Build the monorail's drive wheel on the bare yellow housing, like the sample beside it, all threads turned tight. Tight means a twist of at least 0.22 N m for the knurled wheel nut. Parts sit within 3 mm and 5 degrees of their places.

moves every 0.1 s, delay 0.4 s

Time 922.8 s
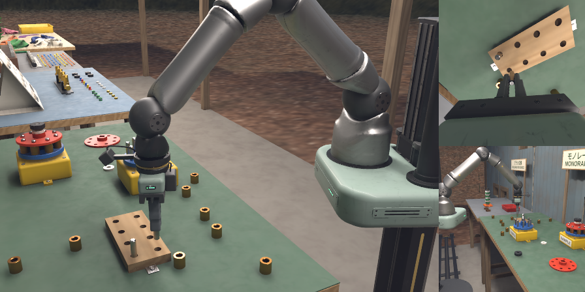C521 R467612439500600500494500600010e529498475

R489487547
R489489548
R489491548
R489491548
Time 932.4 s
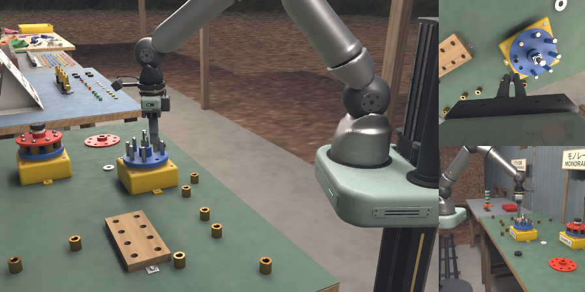C521 R458596516500600500494500600010e534487510

hold
R500505500
R499510500
R499511500
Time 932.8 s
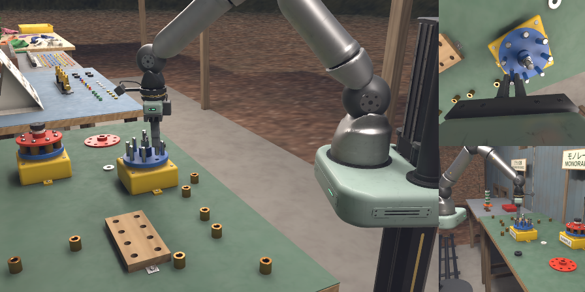C521 R458600520500600500494500600010e532489513

R500510500
R500509500
R500507500
R500504500
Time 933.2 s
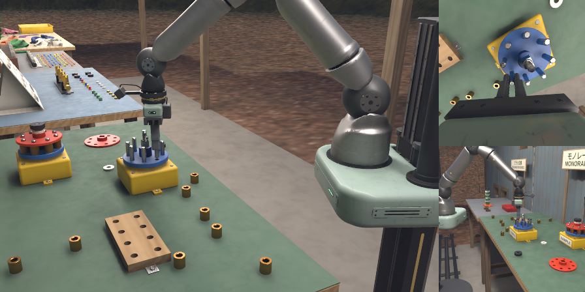C521 R458603520500600500494500600010e531490513

hold
hold
hold
hold
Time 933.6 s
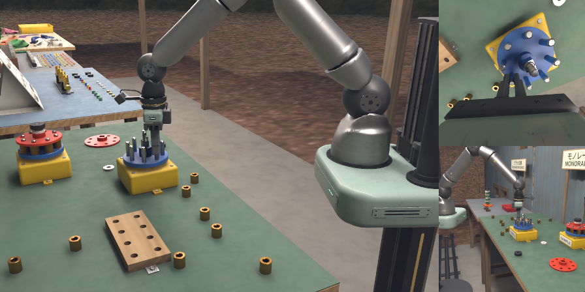C521 R458606520500600500494500600010e529492513

hold
R500500500
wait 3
R500500500500500500512
hold
hold
R502490498
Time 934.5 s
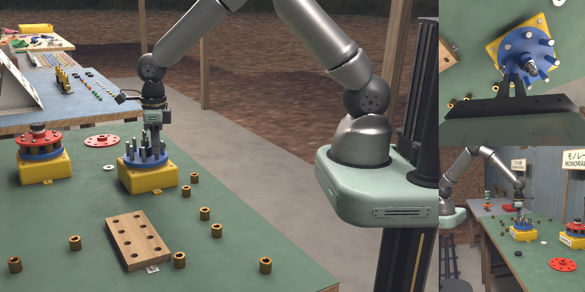C521 R458606520500600500494500600010e529492513

R504477495500499500500
R512477482500497500500
R523487466500494500522
R529495456500492500500
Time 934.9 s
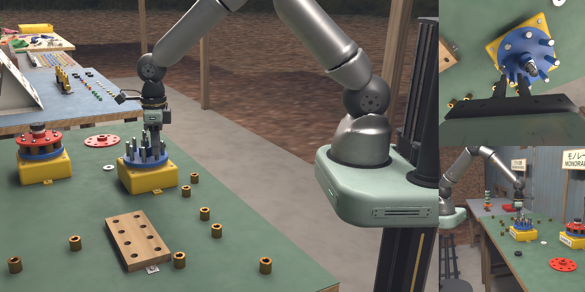C521 R458605520500600500494500600022e529492513

R531498454500492500500
R531501454500493500500
R531503454500493500500
R531504455499492499500
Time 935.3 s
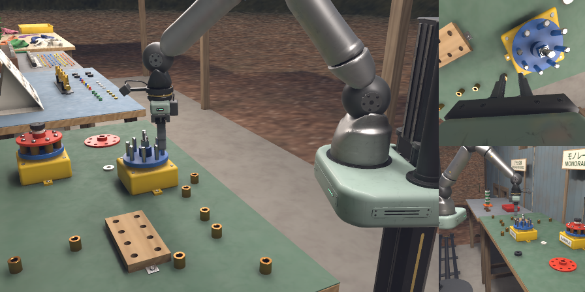C521 R465598510500600500487500599042e536485509

R530504455499492499500
R530505455500493500500
R531506454500493500500
R531507455500492500500
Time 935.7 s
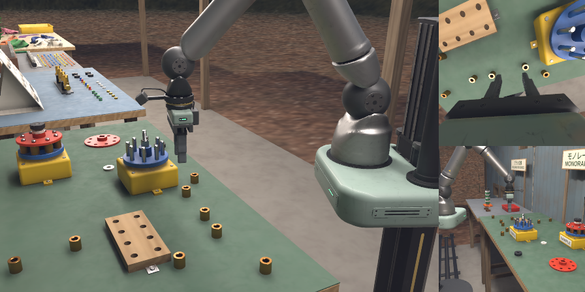C521 R480598487500600500474500597044e546479501

R531507455500492500500
R530508455500492499500
R530510455500492499500
R530511455499493500500
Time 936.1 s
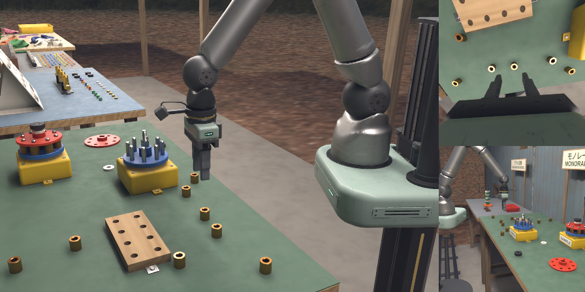C521 R494601467499600500463500593044e551477494

R530512455499493500500
R530514456500492500500
R529517457500492500500
R526522461500493500500
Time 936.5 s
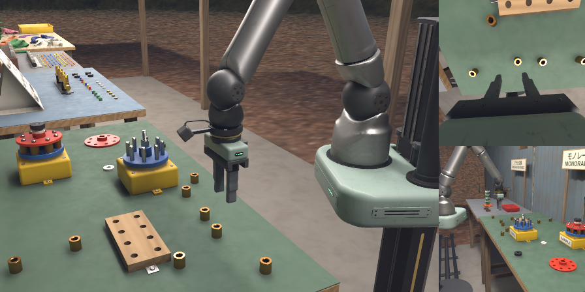C521 R507605447500600500453500588044e553478485

R522529467500493500500
R514527479499495500500
R505519492
R500510500
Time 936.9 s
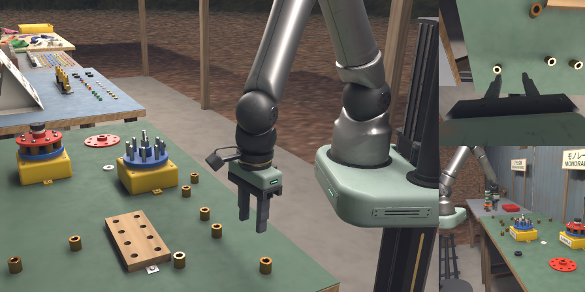C521 R520613429500600500443500582044e552482473

hold
hold
R500512501
R500523501
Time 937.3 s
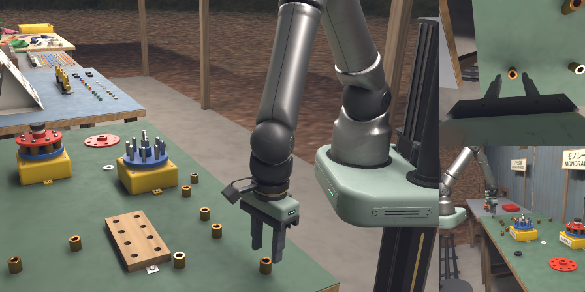C521 R523621423500600500440500580044e549487466

R500519501
R500507500
R500502500
hold
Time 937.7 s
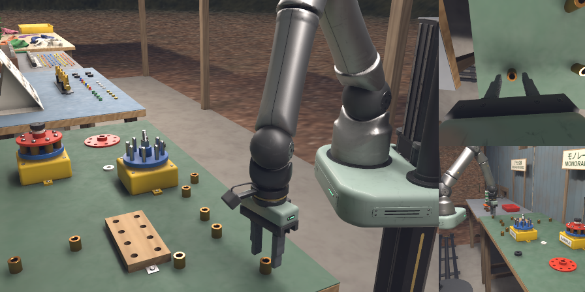C521 R523627423500600500440500580044e547490463

hold
R500499500500500500460
R500499500500500500460
R500500500500500500473
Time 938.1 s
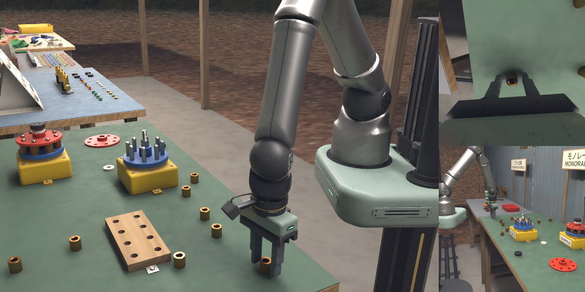C521 R523629424500600500440500580044e546491462

hold
R499497501
R497484504
R493470510
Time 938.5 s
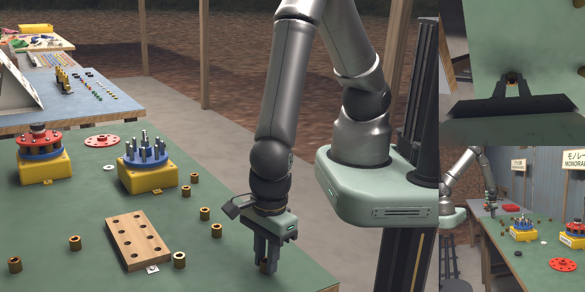C521 R523629424500600500440500580023e546491462

R486465519
R479466528
R475470534
R473473536
R472476537
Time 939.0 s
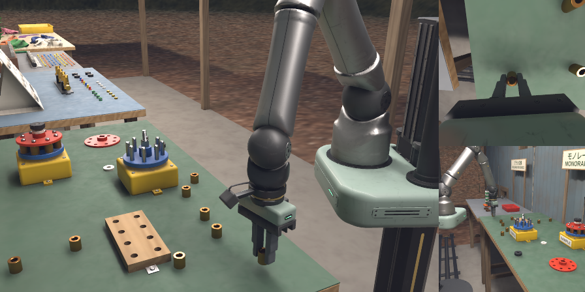C521 R521620427499600499440500580023e549485471

R471478538
R471480539501500500500
R471482539
R470482539
